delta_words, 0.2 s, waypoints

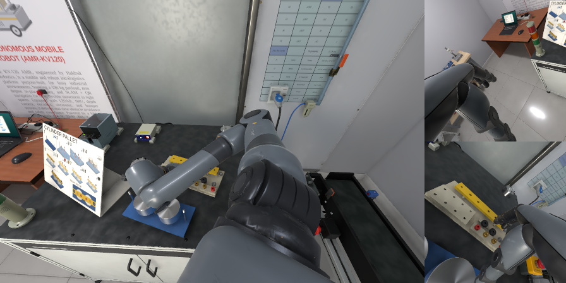R -137 533 371, 11 99 2, 33 -6 94, 96, tips 17 -13 122, 29 104 124, 6 107 125, -13 40 67. L -522 141 -238, 1 100 0, 87 -1 -49, 96, tips 17 13 122, 29 -106 123, 6 -107 125, -18 -107 121. Base. Head -60 40. Camera 690, 0 65 76, 100 -1 0

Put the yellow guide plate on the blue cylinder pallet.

R right 6 up 2 near 2 tipaway 0t500500500i500502500m500500500r500500500 L right 7 up 3 near 1 tipaway 0 B481500469
